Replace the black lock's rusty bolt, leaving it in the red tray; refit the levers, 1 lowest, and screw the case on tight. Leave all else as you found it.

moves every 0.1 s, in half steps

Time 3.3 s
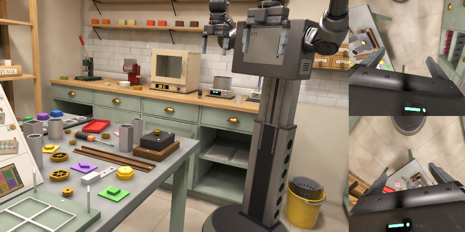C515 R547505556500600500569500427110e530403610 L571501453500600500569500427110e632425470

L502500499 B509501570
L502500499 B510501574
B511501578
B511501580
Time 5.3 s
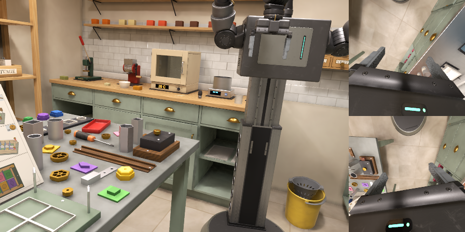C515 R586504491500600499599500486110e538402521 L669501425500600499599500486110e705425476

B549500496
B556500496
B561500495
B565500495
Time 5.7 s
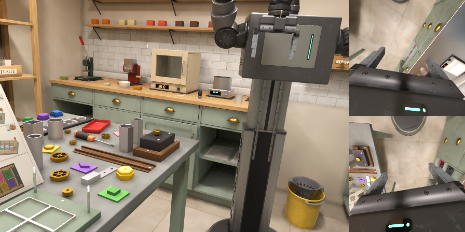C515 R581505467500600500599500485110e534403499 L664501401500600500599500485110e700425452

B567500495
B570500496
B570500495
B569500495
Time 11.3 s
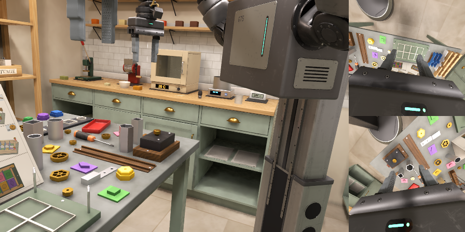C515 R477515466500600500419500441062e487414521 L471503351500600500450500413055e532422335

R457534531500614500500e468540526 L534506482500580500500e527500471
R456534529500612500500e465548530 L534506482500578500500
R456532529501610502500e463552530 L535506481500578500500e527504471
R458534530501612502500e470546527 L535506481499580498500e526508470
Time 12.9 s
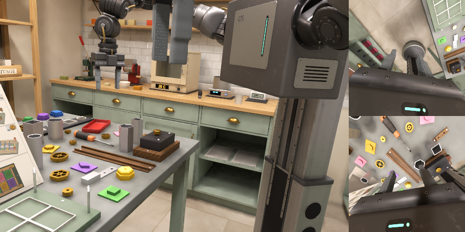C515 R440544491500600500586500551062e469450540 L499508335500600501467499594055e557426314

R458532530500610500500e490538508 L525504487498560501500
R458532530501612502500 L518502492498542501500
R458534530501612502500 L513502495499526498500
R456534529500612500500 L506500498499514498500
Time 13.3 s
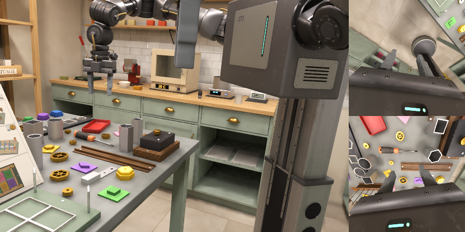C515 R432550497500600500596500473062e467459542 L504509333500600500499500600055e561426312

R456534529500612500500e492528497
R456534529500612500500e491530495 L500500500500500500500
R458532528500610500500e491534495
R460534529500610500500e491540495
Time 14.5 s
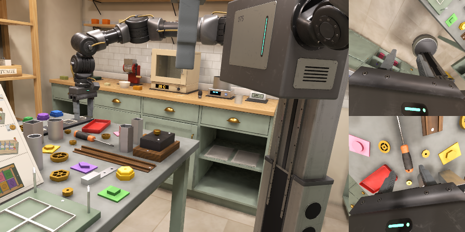C515 R412579510500600500457500410062e462485536 L504509333500600500501500600055e561426312

hold
hold
R500498500500500500500
hold
R499510498500500500483
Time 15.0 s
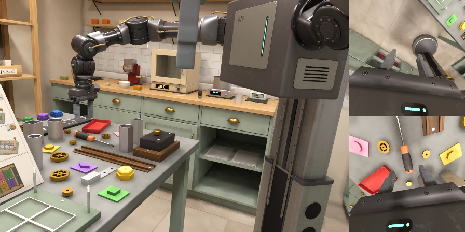C515 R412579511500600500457500410062e462485536 L504509333500600500501500600055e561426312

R501526497
R501548497
R499568498
R500574500500502500500
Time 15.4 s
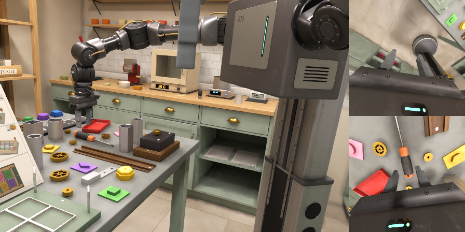C515 R412589510500600500457500410045e462492533 L504509333500600500501500600055e561426312

R500564500
R500546500
R500532500
R501520502
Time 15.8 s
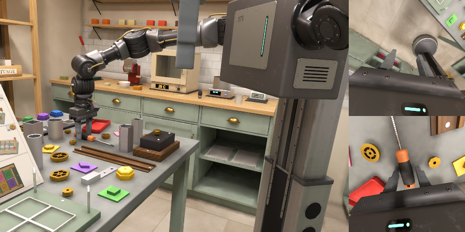C515 R412599510500600500457500410045e462500529 L504509333500600500501500600055e561426312

R500508500
R500502500
hold
hold
R500498500500500500460
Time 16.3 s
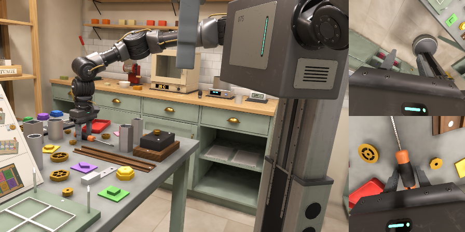C515 R412601510500600500457500410045e462500529 L504509333500600500501500600055e561426312

R500498500500500500460
R500500500500500500460
R500500500500500500460
hold
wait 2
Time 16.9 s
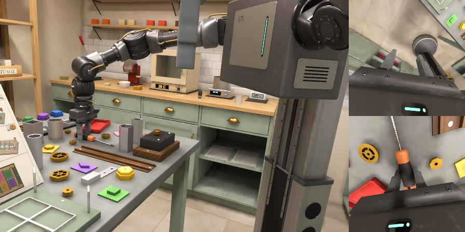C515 R412600510500600500457500410033e462500529 L504509333500600500501500600055e561426312

R500492500
R500480500
R500454500
R502428499e500444526
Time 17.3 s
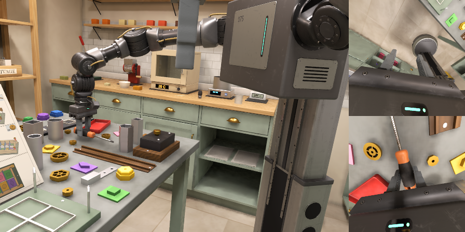C515 R412594510500600500456500410033e462497531 L504509333500600500501500600055e561426312

R502404499
R504390498500498500500
R509392485500490500500
R517400469499478498500
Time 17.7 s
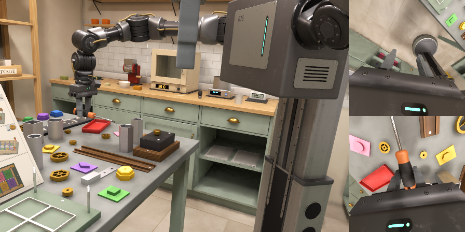C515 R413573508499600500461500408033e462483538 L504509333500600500501500600055e561426312

R531422439499460498500
R543438415499442498500e496446476
R553450398502430499500
R555452393502428499500e494444448
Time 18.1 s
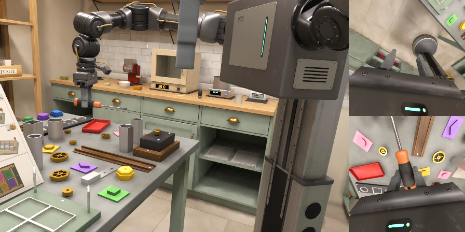C515 R422560491499600500502500400033e462472534 L504509333500600500501500600055e561427312

R557454392500426500500e495444440
R557454392499426498500 L500500500
R558456394499426498500
R557454392499426498500
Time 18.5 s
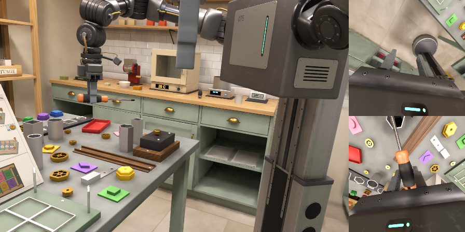C515 R434551468500600500553500415033e461462521 L504509333500600500501500600055e561426312

R557456392500426500500e505458418
R556456390500426500500e511456411
R556454390500426500500e516458409
R556454390499426498500e521460409
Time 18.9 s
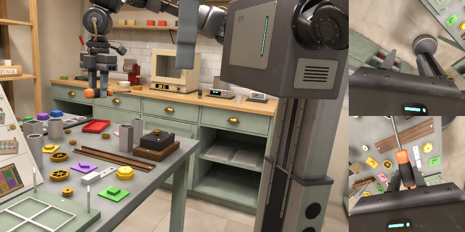C515 R446541445500600500589500455033e463453503 L504509333500600500501500600055e561426312

R557454392499426498500e527460409
R556456395500428500500e535462406
R555456397500430500500e540464408
R550458406500434500500e542468413
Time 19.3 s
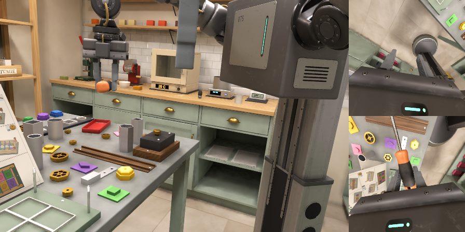C515 R457532424500600500600500505033e470445484 L504509333500600500501500600055e561426312

R537470428500450500500e536476435
R524482453500468500500
R511490478
R502496495498496501500
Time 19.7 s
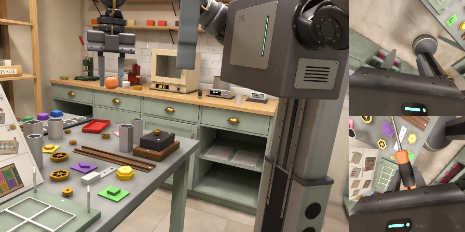C515 R462529415500600500597500525033e476442473 L504509333500600500501500600055e561426312

hold
R500500504500500500500
hold
B500500496
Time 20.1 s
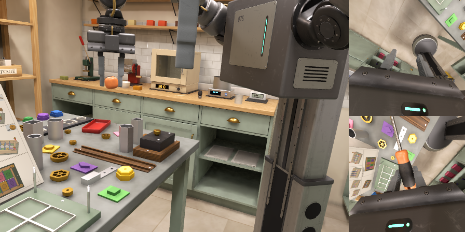C515 R462529415500600500597500525033e475442474 L504509333500600500501500600055e561426312

B501500486
B501500470
L496498506 B502500455
R495500509 B503500442
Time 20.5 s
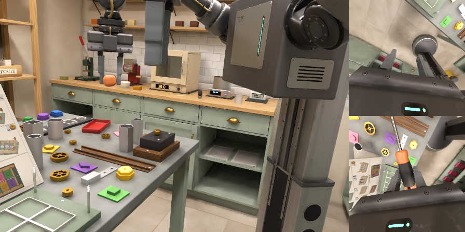C515 R458529427500600500599500515033e477442482 L492509341500600500511500599055e550426314

L495498509 B503500433
B503500429
B503500428
B503500431
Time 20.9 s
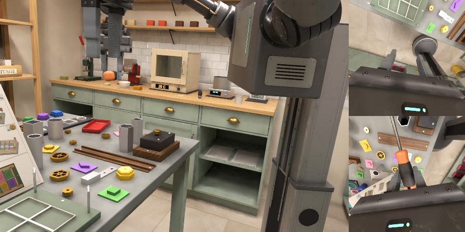C515 R454529455500600500600500494033e484442504 L469509364500600500531500595055e520426325

B503500438
B503500448
B502500461
R501500497 L501500497 B501500476
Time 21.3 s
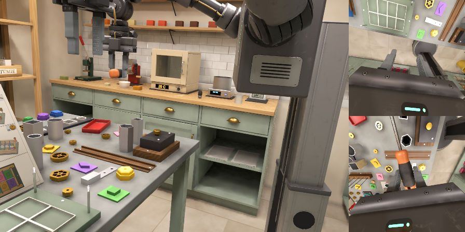C515 R455529474500600500598500480033e492442520 L456509382500600500544500590055e500426337

R502498495 L504500494
R503498492 L505500491
hold
hold
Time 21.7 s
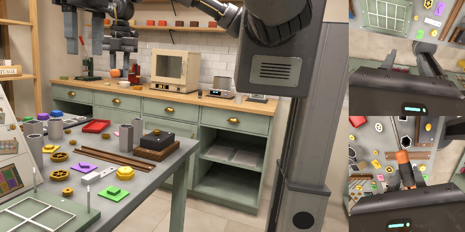C515 R455529474500600500598500479033e493442521 L457509381500600500545500589055e498426338

hold
hold
hold
hold
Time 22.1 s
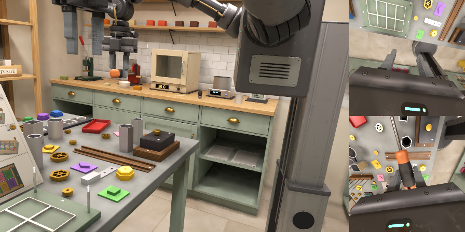C515 R455529474500600500598500479033e493442521 L456509382500600500545500589055e499426338

hold
R499500498494500500500 L498500512
R498502501484502502500 L495500530
R497506503468506507500 L491502558
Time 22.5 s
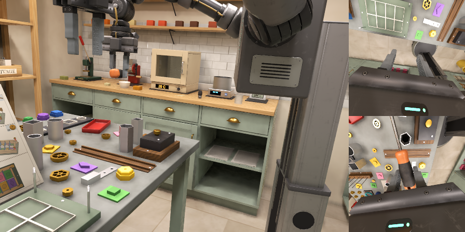C515 R455529473498600493598500478033e493443525 L456509385500600500545500589055e497426340

R496506506454508510500 L490502580
R494506507443510515500 L487502594
R493504505436510518500 L487502599e463486574
R492502501432512519500 L488502596e465486577
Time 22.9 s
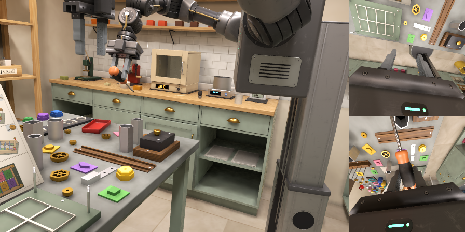C515 R453531474486588454596500472033e495455554 L453510404500600500545500589055e489423353

R491500499431512522500 L489502593e467492578
R492498501432512524500e557624623 L487502594e467496578
R492498506432512524500e565632605 L487504594e471500581
R490494508433512526500e569638584 L485504595e474500584
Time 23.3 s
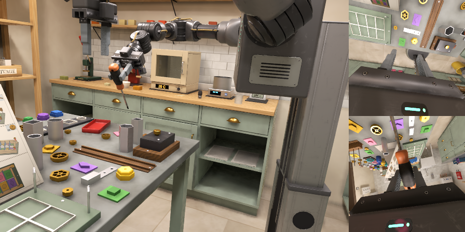C515 R451530474469554422593500463033e505480579 L450510424500600500545500589055e482422370

R492496512433512527500e567640559 L485504595
R492494512440512527500 L485502595
R496494510449510523500 L487504594
R497496508465508519500 L491504594
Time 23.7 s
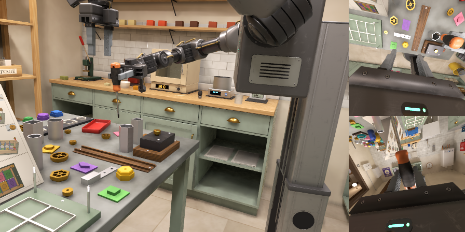C515 R450529477457514411590500457033e518505588 L447511444500600500545500589055e478423389

R498498505477506512500 L495506599
R500498500488502507500 L505506611
R500500500 L516510617
L521514613
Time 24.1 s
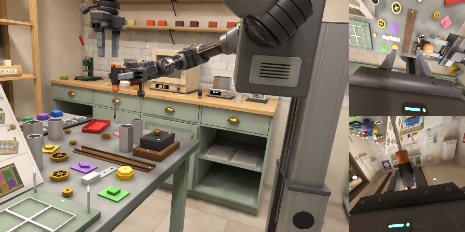C515 R450529477455505411589500455033e521512587 L448513467500600500545500589055e477427410

R502500499 L521522599501500502500
L515534567e505522560
L509546537
L503554512
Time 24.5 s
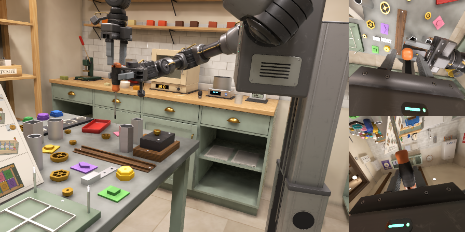C515 R450529478455505411589500455033e521512587 L451521480500600500545501589055e478432424

L500558500
L498558496
L499554498
L500540500
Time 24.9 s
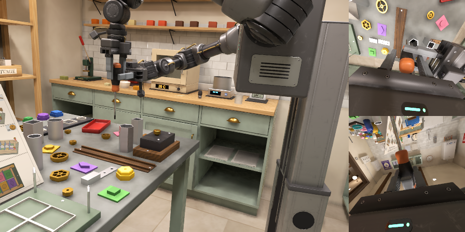C515 R450529477455505411589500455033e520512587 L451532480500600500545500589055e474439425

L503524501
L502510499
hold
hold
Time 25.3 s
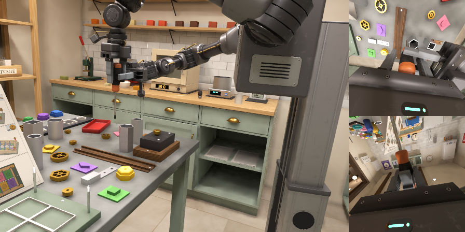C515 R450529477455505411589500455033e520512587 L451535480500600500545500589055e473441425

L500500500
hold
L500500500500500500460
L502500499500500500460
L502500499500500500460
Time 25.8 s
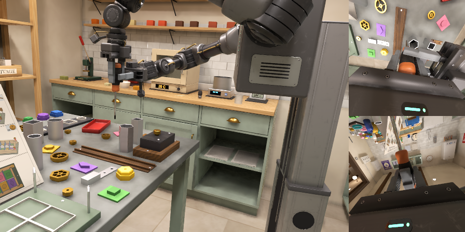C515 R450529477455505411589500455033e520512587 L451535480499600500545500589030e473442425

L502500499500500500464
hold
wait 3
R500500500500500500523
hold
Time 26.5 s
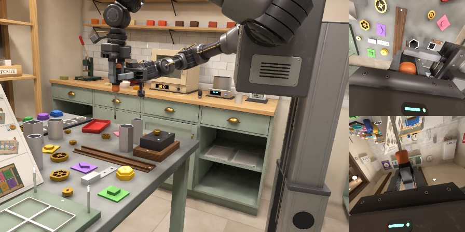C515 R450529477455505411589500455037e521512587 L451535480500600500545500589029e473442425

hold
L500498500
hold
hold
R504498505
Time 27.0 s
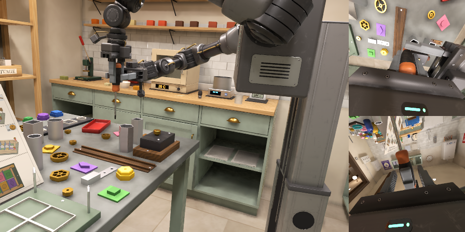C515 R450529477455505411589500455056e521512587 L451535480500600500545500589029e473442425

R509498516 L498500501
R517498536
R528498558 L501498502
R537498574503496497500 L508498503500508500500
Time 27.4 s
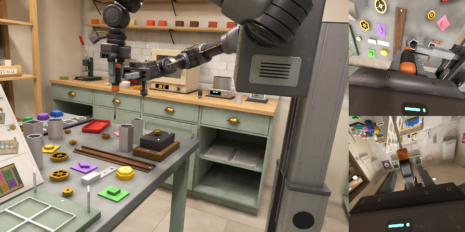C515 R453529484455506411589500455056e526511592 L451535480500600500545500589029e473442425

R545502579508488494500e553458550 L518500508500524500500
R545510577518476492500e539440542 L535504512500550500500
R543522567528464490500e516428528 L556508516500578500500
R539528562537454491500 L569510521500598500500
